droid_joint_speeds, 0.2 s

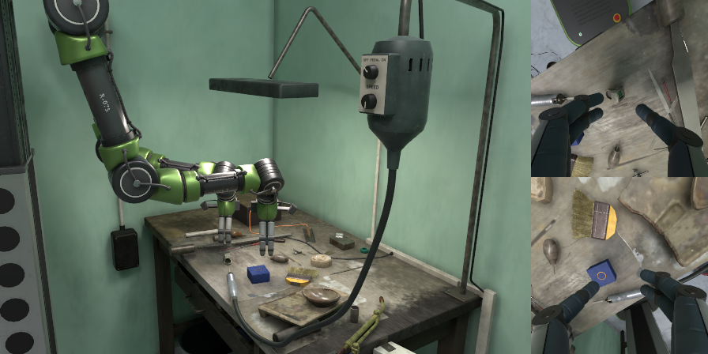R joints -3 8 83 37 -75 110, 539 -134 132, 0 0 -100, -38 -93 0, 56, tips 0 -37 146, 12 36 147, -12 36 147. L joints -28 8 74 -36 -86 -83, 481 75 79, -4 -5 -100, 41 91 -6, 44, tips 0 31 145, 12 -30 147, -12 -30 147. Torso joints 762. Base. Camera 83 -1252 645, 36 90 -25, 93 -37 1

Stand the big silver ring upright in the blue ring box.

[0.00, 0.00, 0.00, 0.00, 0.00, 0.00, 0.55, 0.000, 0.000, 0.000, 0.000, 0.000, 0.000, 0.000, 0.000, 0.000, -0.27, 0.05, -0.18, -0.30, 0.47, -1.05, 0.65, 0.000, 0.000, 0.000, 0.000, 0.000, 0.000, 0.000, 0.000, 0.000, 0.000, 0.000, 0.000, 0.00]
